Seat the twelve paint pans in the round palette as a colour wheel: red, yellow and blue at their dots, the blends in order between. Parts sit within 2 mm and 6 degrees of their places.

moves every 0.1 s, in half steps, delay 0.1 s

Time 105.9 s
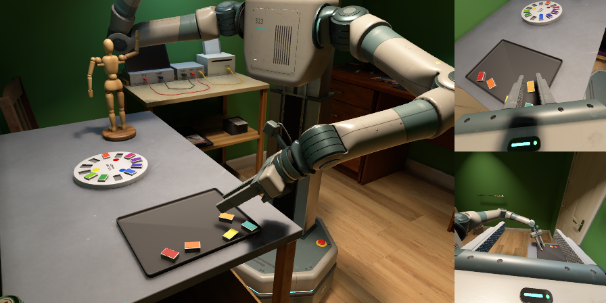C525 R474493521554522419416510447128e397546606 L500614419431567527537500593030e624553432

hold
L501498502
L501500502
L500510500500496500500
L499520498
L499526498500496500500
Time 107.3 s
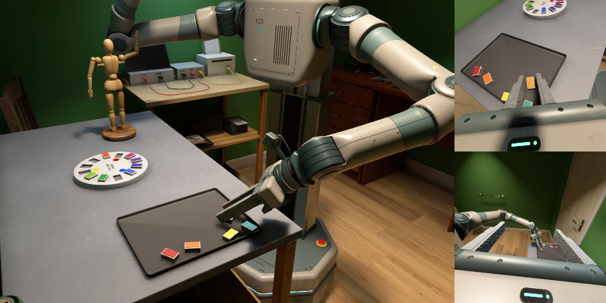C525 R474493521554522419416510447128e397546606 L500620418430567525534500594030e624555432

hold
hold
hold
L501498502500500500493
L501498502500500500504
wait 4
L499480503
L498462504
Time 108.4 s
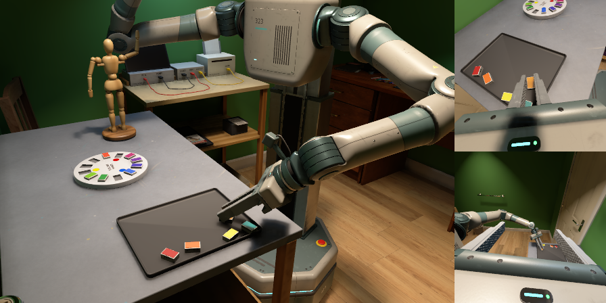C525 R474493521554522419416510447128e397546606 L500620418430567525534500594019e624555432

L484446511498498501500
L466442521500496500500
L434448538500494500500e460476484
L409456551500492500500e435478480
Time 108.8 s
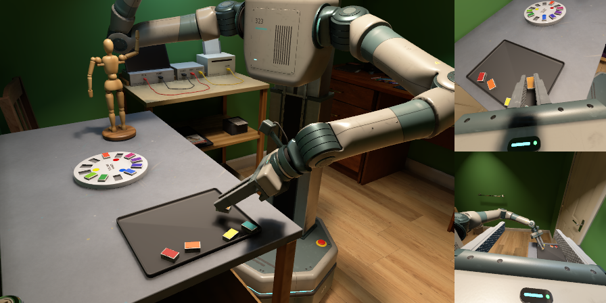C525 R474493521554522419416510447128e397546606 L497613420430567524533500594019e624552431

L391468564500490500500e416480478
L381474568500488500500
L379482572498488501500
L378486573498488501500
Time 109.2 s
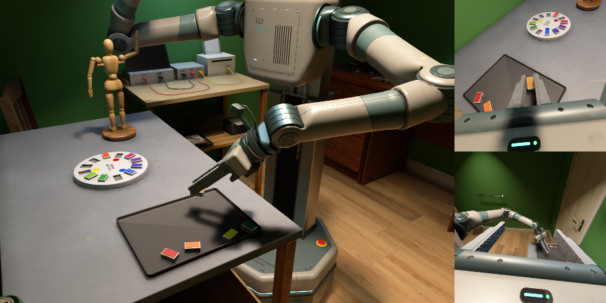C525 R474493521554522419416510447128e397546606 L480608429429567521528500596019e613549428

L379492572498488501500
L379494572501488502500
L379494572501488502500
L379496572501488502500e376510511
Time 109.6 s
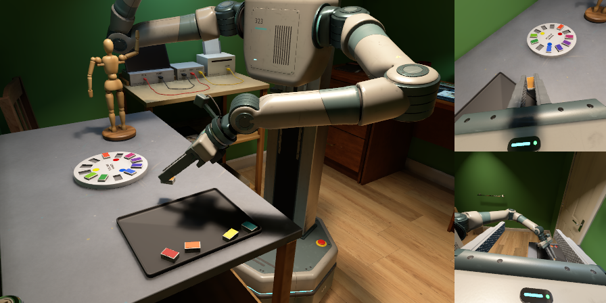C525 R474493521554522419416510447128e397546606 L460607440428567516522500598019e596548427

L379498572500488500500
L378498570498488501500
L378498570498488501500
L379498572498488501500e368522541
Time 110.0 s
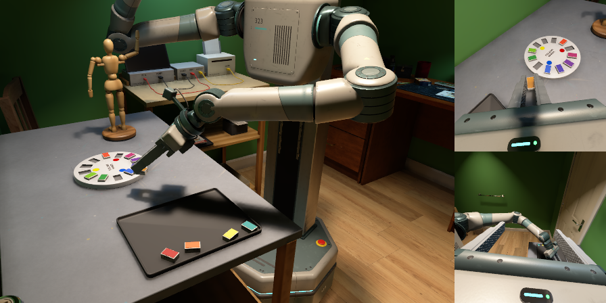C525 R474493521554522419416510447128e397546606 L441607451427567512516500599019e576550429

L379500572500488500500e368520548
L379500572500488500500e371520556
L378504570500488500500e372524564
L383508569498486501500e372522572
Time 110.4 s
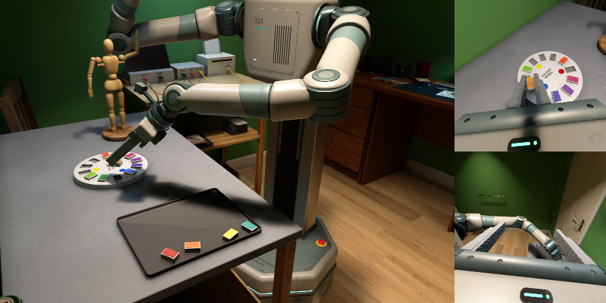C525 R474493521554522419416510447128e397546606 L421608462427567507510500600019e556553435

L387512566499488503500
L397516562499488503500
L415524549
L439528538500494500500
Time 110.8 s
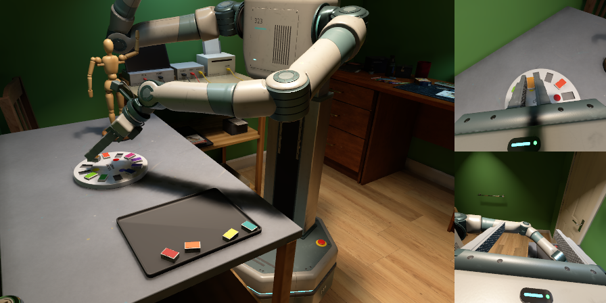C525 R474493521554522419416510447128e397546606 L403610472426567503503500600019e537557446

L466528521500496500500
L485522510
L497514502
L501508502
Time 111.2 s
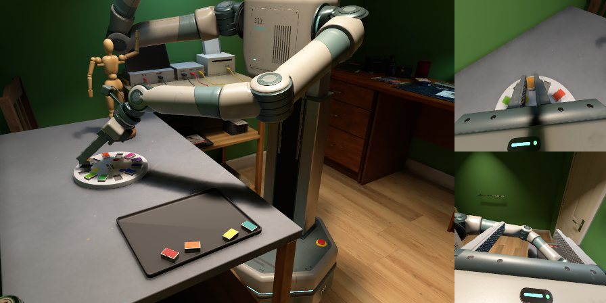C525 R474493521554522419416510447128e397546606 L397615476426567501501500600019e529560454

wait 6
L504496499
hold
hold
hold
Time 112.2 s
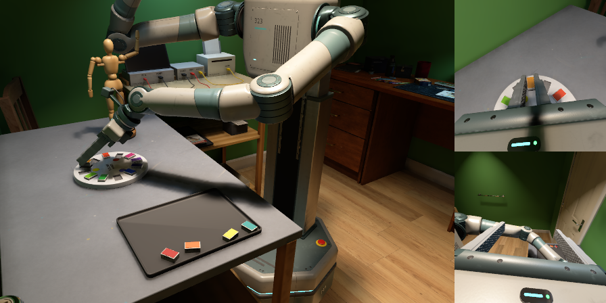C525 R474493521554522419416510447128e397546606 L397615476426567501501500600019e529561454

hold
L504500502
L504506502
L504510502
L503512501
L503510501
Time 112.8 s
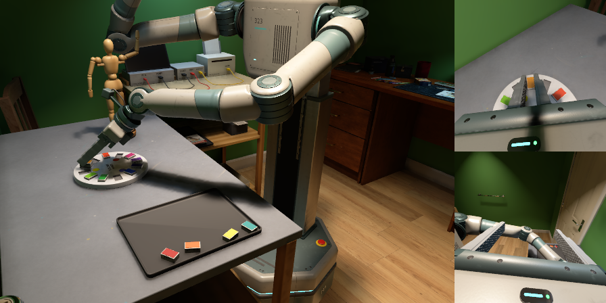C525 R474493521554522419416510447128e397546606 L397617476426567501501500600019e529561454

L503510501
L503508501
hold
hold
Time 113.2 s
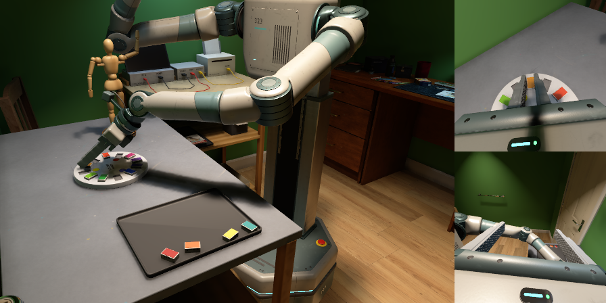C525 R474493521554522419416510447128e397546606 L397618476426567501501500600019e529563455

hold
L503500501500500500510
L503500501500500500508
hold
hold
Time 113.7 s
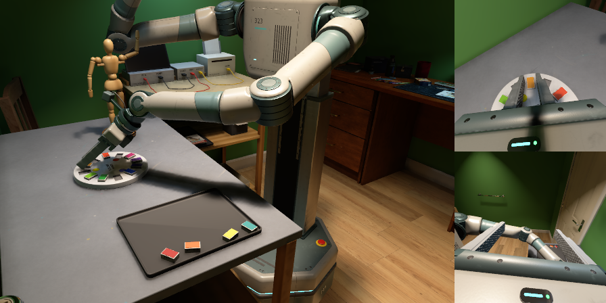C525 R474493521554522419416510447128e397546606 L397618476426567501501500600027e529563455

L503490501
L503472501
L510456493500496500500
L523446477500490500500e513470476
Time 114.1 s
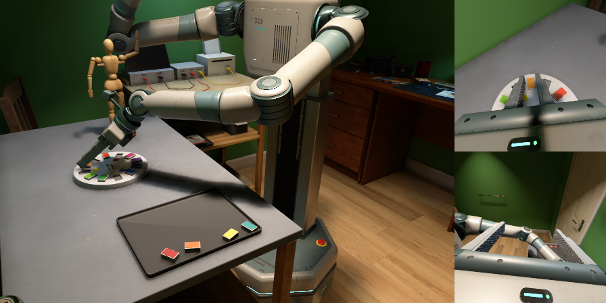C525 R474493521554522419416510447128e397546606 L397617476426567501501500600027e529562455

L545450452500482500500
L564458424499474498500
L582470404499468498500
L590478391501464497500
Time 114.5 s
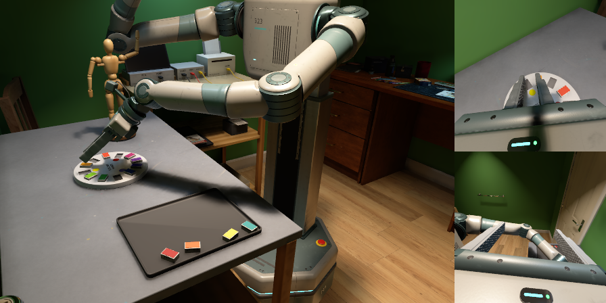C525 R474493521554522419416510447128e397546606 L403610468426567493491500600027e533559450

L597486387502460499511e573502454
L598490386502460499500
L598492386501460497500
L598496386501460497500
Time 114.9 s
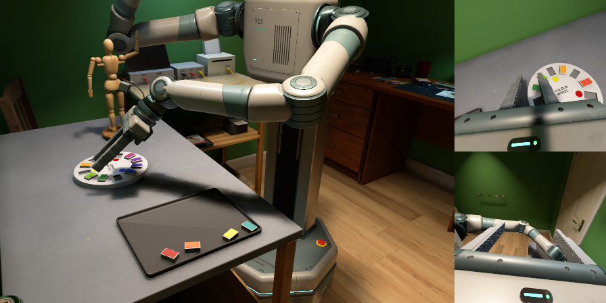C525 R474493521554522419416510447128e397546606 L418607451430568479471500596038e545559442

L597496384501458497500
L599498383499458498500e564500473
L599498383499458498500
L600498384499460498500
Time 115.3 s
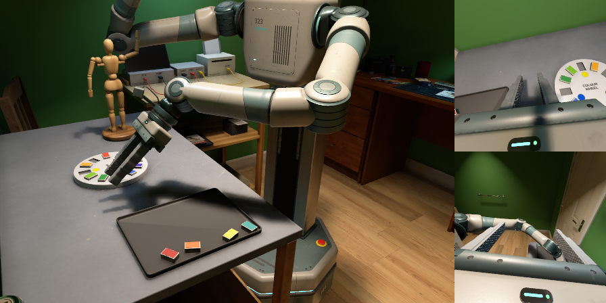C525 R474493521554522419416510447128e397546606 L433607432437569464450500587038e557560437

L598498386502460499500
L598498386502460499500e556498483
L598502386502460499500e550494485
L601504386501458497500
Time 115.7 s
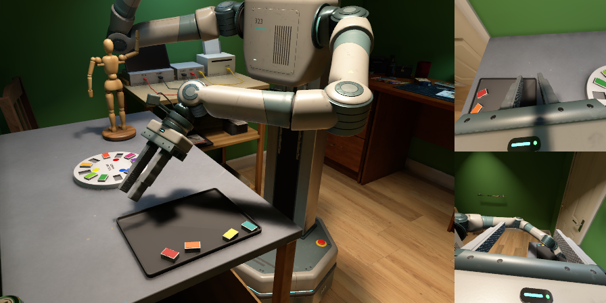C525 R474493521554522419416510447128e397546606 L448607414447570452433500574038e567559433

L599508387501458497500
L598512388501460497500
L591516396502462499500
L583520409502468499500
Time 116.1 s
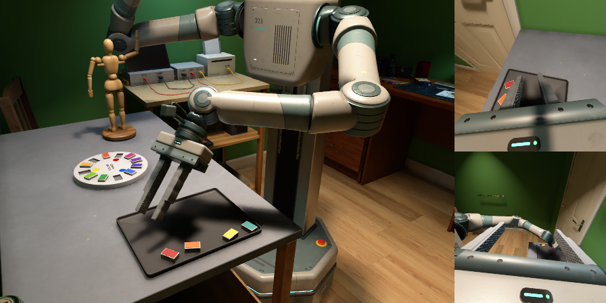C525 R474493521554522419416510447128e397546606 L463609396459571442418500557038e575559431

L565522428500474500500
L545524452500482500500e510506500
L525522473
L514514488
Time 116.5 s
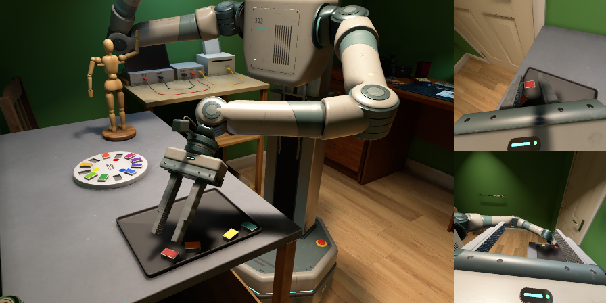C525 R474493521554522419416510447128e397546606 L473613385468571437411500546038e579560431

hold
hold
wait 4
L498498501
hold
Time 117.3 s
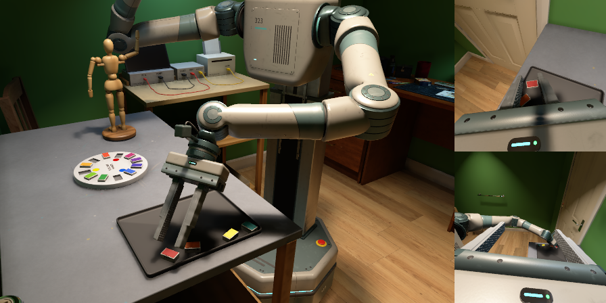C525 R474493521554522419416510447128e397546606 L474614384469571437410500545038e580561431

hold
L501498502
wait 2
L502508499
L502518499
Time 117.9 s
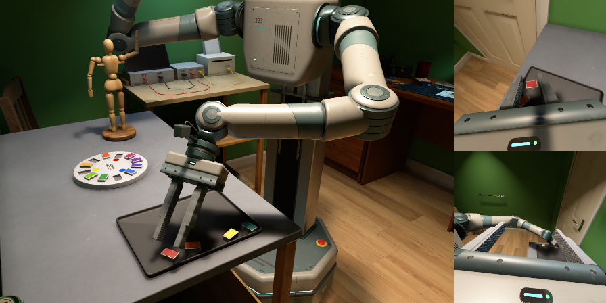C525 R474493521554522419416510447128e397546606 L473614384469571437410500545038e579561431

L502526499
L502526499
L500522500
L501516502
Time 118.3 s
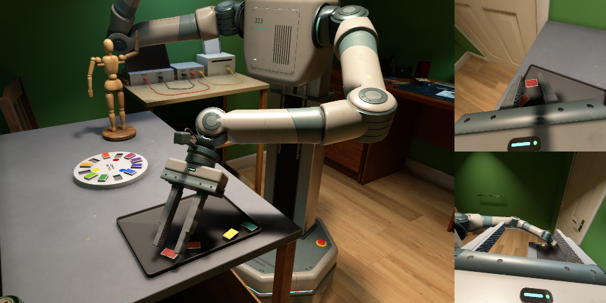C525 R474493521554522419416510447128e397546606 L473618383469571437410500544038e579562432

hold
hold
hold
L503498501500500500487
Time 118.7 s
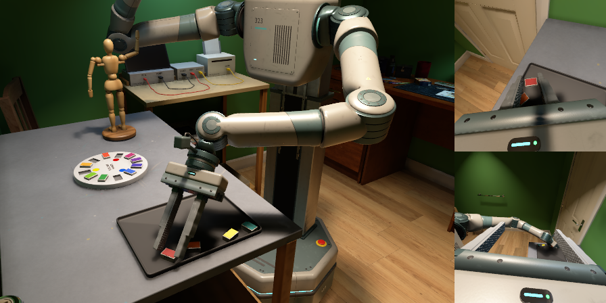C525 R474493521554522419416510447128e397546606 L473620384469571437410500545038e579563432

hold
hold
hold
L501498502500500500493
L501498502500500500504
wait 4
L503480501
